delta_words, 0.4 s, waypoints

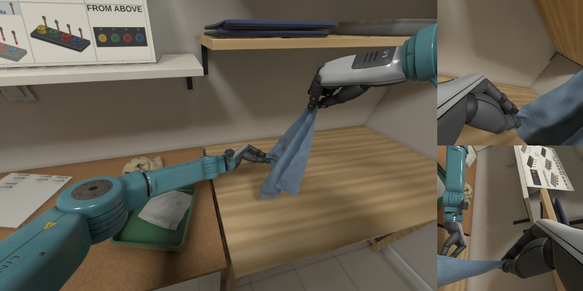R 215 130 310, 8 82 56, -86 -23 46, 0, tips 10 45 123, 17 51 126, 6 45 63. L 176 370 392, 96 20 -19, -20 0 -98, 0, tips 14 -41 125, 21 -51 126, 3 -46 125. Base. Head -12 38. Camera 552, 0 62 79, 100 0 0

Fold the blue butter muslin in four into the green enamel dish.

R right 13 down 3 away 4 tipnear 2 ccw 3 tipleft 2t508528486i506470483m500500500 L left 18 up 9 near 12 tipaway 1 ccw 4 tipleft 5t505469485i498522489m501508495 B500500500 E499500
